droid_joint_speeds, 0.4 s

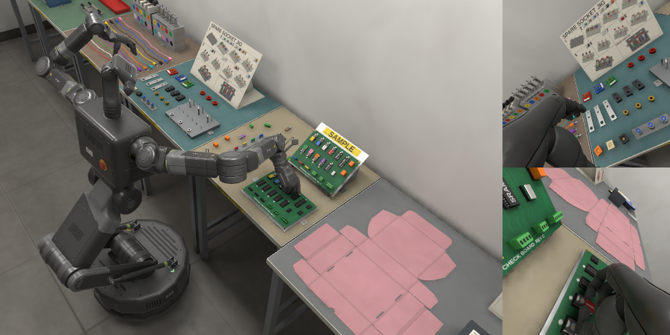R joints -41 116 30 92 73 -86 120, 452 -565 22, 1 0 -100, -12 -99 0, 4, tips 18 33 106, 19 59 108, 6 45 63, -10 42 56, -22 42 51. L joints 116 92 -66 116 93 -95 24, 360 431 237, 0 0 -100, -100 0 0, 96, tips 15 12 123, 21 -106 124, 4 -106 125, -13 -107 122, -28 -104 102. Torso joints 215. Base. Camera -560 -1250 1346, 53 47 -70, 70 -71 5

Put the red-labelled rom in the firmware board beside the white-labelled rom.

[0.00, 0.00, 0.00, 0.00, 0.00, 0.00, 0.00, 0.91, 0.000, -0.019, 0.005, -0.001, 0.020, 0.005, 0.000, 0.000, 0.000, 0.000, 0.000, 0.000, 0.000, 0.000, 0.000, 0.00, 0.00, 0.00, 0.00, 0.00, 0.00, 0.00, 0.00, 0.000, 0.000, 0.000, 0.000, 0.000, 0.000, 0.000, 0.000, 0.000, 0.000, 0.000, 0.000, 0.000, 0.000, 0.000, 0.000, 0.000, 0.000, 0.000]
